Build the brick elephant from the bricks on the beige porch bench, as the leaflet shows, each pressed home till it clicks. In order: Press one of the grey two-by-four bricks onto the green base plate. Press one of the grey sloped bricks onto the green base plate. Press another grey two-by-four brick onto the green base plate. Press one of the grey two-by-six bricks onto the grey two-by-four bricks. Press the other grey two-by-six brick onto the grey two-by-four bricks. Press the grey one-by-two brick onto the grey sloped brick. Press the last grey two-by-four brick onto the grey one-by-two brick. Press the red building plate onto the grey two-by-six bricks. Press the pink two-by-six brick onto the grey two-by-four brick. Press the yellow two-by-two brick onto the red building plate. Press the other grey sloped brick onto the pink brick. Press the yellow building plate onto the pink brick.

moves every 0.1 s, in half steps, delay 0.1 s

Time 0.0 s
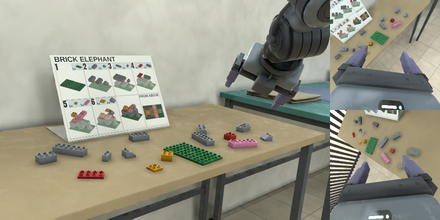C513 R600523549431571488516532593094e721465537 L546529427497555584591535480094e608448370

hold
B500503500
B500510500
B500520500
B500530500
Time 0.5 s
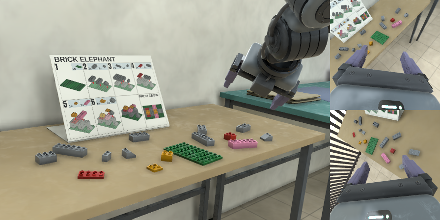C513 R597523547431571488516532593094e718465534 L543529425497555584591535481094e605448367

B500539500
B500547500
B500554500
B500559500
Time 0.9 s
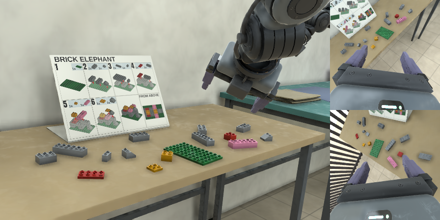C513 R584523536431571488516532593094e707465525 L530529414497555584591535481094e595448358

B500564500
B500566500
B500567500
B500567500
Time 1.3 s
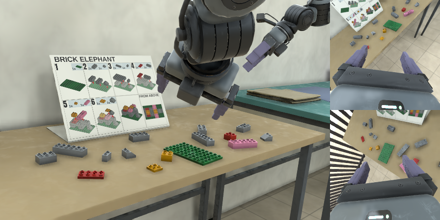C513 R562523518431571488516532593094e686465508 L508529395497555584591536480094e573448341

B500565500
B500561500
B500556500
B500551500
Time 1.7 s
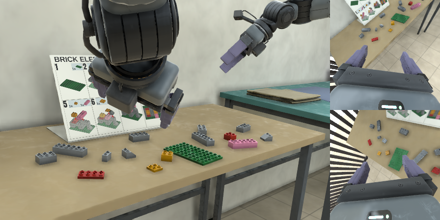C513 R541523500431571488516532593094e664465489 L487529377497555584591535480094e551448322

B500544500
B500535500
B500525500
B500516500
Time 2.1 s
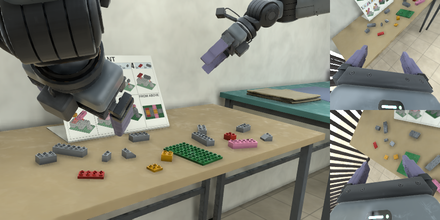C513 R527523488431571488516532593094e649465477 L473529365497555584591536480094e536448310

hold
hold
hold
hold
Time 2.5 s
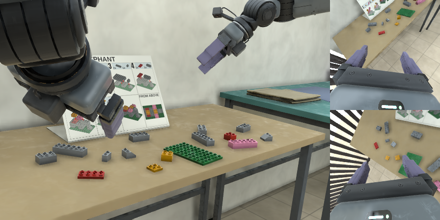C513 R525523487431571488516532593094e646465474 L471529364497555584591535480094e533448307

hold
hold
hold
R490500511502506498486 L499494518490500500460
R478500523504512499500 L498486540480498501460
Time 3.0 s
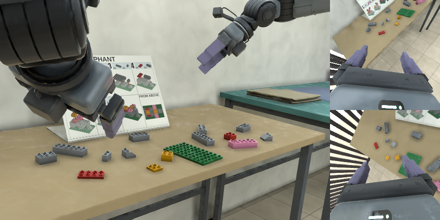C513 R525523487431571488517532593094e645465474 L471529364497556583591535480094e535448307

R464498535506518499500 L497480558471496502460
R455498544509524495500 L498476566465496501500
R445496552511528494500 L497474570462496500500
R443496556511530494500e443510491 L497474568464496500500
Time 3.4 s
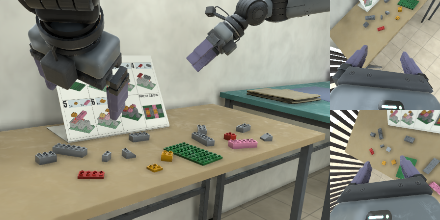C513 R518523494432573500529527592080e640467474 L471525376495571570592531475094e540449309

R450496551511528496500e447508492 L497476556469496501464
R460498538509522495500e456504497 L497480546475498502500e480526527
R466500535507520495500e457500501 L500484540478498501500e506564588
R459498544507524495500 L501488531483512507500e515562596
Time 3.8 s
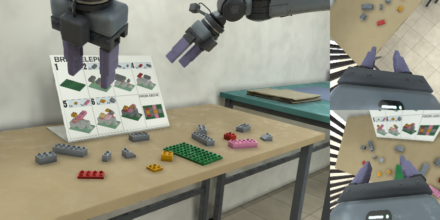C513 R507523504436575518547519586080e629468473 L470520388492585551592526471048e537453313

R449498555509528493500 L501496516489536519500e500524538
R439498555509532491500 L498500500491562531500e489496490
R436496557510532489500 L498500498492580539500
R442496560508532489500 L500500500493590543500
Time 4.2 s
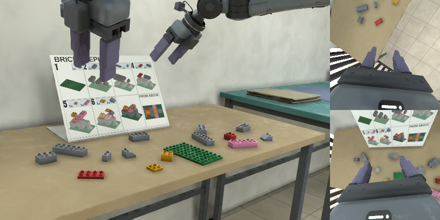C513 R495522517448577537567511573080e608465476 L470519392492589544571536440048e537460322

R447498554507530491500 L502500500493592545500
R453498543507526493500 L500500500493592547500
R464496537505520493500 L500500500493592545500
R476498527503514494500 L500500500491592545500
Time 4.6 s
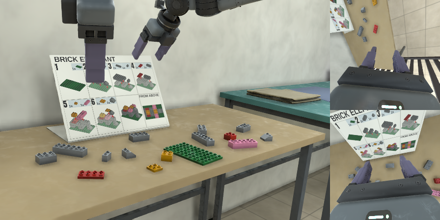C513 R484522528462578550581502558080e587456478 L470519392492589545502545411048e533455315

R486498514501508496500 L500500498491592547500
R495500505500504498500 L502500498493592547500
L502500500493592545500
L500500500491592545500
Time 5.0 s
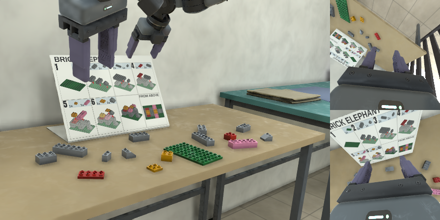C513 R481522531467578553584500554080e582453478 L470519392492589545431527433048e528449308

L500500500491592545500e475476478
L500500500493592547500
L502500500493592547500
L500500500493592545500
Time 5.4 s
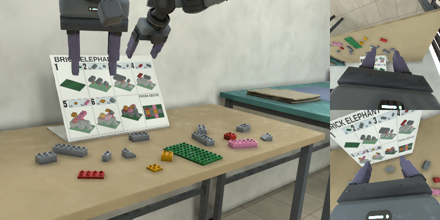C513 R481521531467578553584500554080e582453478 L470519392492589545400493495048e522443303

L498500500491592545500
L498500500493592547500
R500500500 L500500500493592547500
L502500500491592545500
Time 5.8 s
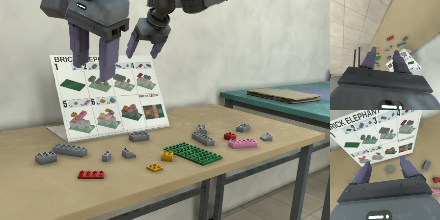C513 R481521531466578553584500554080e582453478 L470519392492589545422466553048e515438300

L500498500491592545500
L500498500493592545500
L502500500493592545500
L500500500493590547500
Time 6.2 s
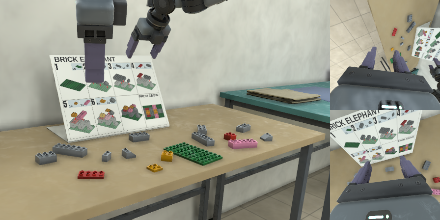C513 R481521531466578553584500554080e582453478 L470519392493589545499455589048e503427297

L500500500493592547500e466468497
L500500500493592545500
L500500500493592545500
L498500500493592547500
